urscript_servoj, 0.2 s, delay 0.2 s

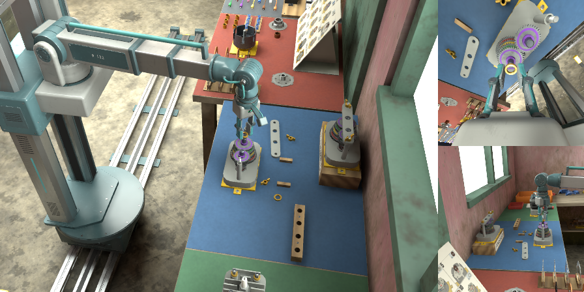R joints 14 95 103 103 0 -95 37, 694 -156 146, 0 0 -100, -77 -64 0, 24. Torso joints 628. Camera 788 -1183 1134, -12 69 -72, 99 17 0
servoj([0.2370, 1.6536, 0.103, 0.103, -0.0008, -1.6580, 0.6439])
rq_move(192)
set_torso([0.628])

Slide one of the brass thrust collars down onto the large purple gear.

servoj([0.2338, 1.6284, 0.100, 0.100, -0.0100, -1.6104, 0.6467])
rq_move(228)
